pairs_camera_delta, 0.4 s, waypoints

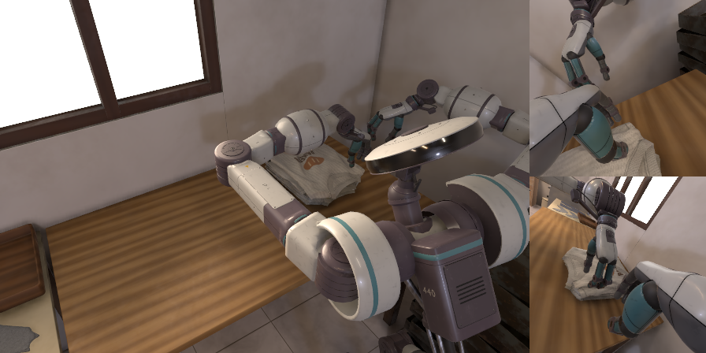R 489 -164 1568, -19 81 55, -98 -21 -4, 40, tips 21 28 153, 30 88 155, 6 88 154. L 377 -67 1523, 3 81 58, -74 41 -54, 46, tips 21 -25 153, 30 -91 155, 6 -91 154. Base. Camera 962, -3 -81 -58

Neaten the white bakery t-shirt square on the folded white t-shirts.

R: position x=+0 y=+0 z=+0 grip=-1 thumb thumb_x=+0 thumb_y=+0 thumb_z=+0 index index_x=+0 index_y=+0 index_z=+0 middle middle_x=+0 middle_y=+0 middle_z=-1 | L: position x=-1 y=+29 z=+18 rotation rx=-4.3 ry=-0.8 rz=+4.8 thumb thumb_x=+0 thumb_y=+0 thumb_z=+0 index index_x=+0 index_y=+0 index_z=+0 middle middle_x=+0 middle_y=+0 middle_z=+0 | base forward=+0 left=+0 turn_left=+0.0
